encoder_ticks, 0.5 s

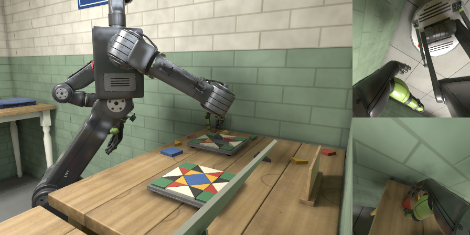R joints 60 19 -82 106 29 -78 64, 448 39 850, 0 0 -100, 93 37 0, 39, tips 15 20 124, 23 73 125, 6 74 125, -10 40 66, -21 39 60. L joints -60 3 -2 141 0 -108 26, -63 193 755, -86 -22 -46, -39 -32 87, 96, tips 15 12 123, 21 -106 124, 4 -106 125, -13 -107 122, -28 -104 102. Torso joints 421. Base. Camera -24 -1025 1135, 25 94 -21, 97 -26 0
2727,2260,1115,3252,2373,1156,2777,39,15,20,124,23,73,125,6,74,125,-10,40,66,-21,39,60,1362,2080,2023,3654,2048,820,2344,96,15,12,123,21,-106,124,4,-106,125,-13,-107,122,-28,-104,102,421,0,0,2048

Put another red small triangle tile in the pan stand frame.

2722,2259,1097,3239,2359,1172,2792,32,15,24,124,23,70,125,6,71,125,-10,40,65,-21,39,59,1362,2080,2023,3654,2048,820,2344,96,15,12,123,21,-106,124,4,-106,125,-13,-107,122,-28,-104,102,421,0,0,2048
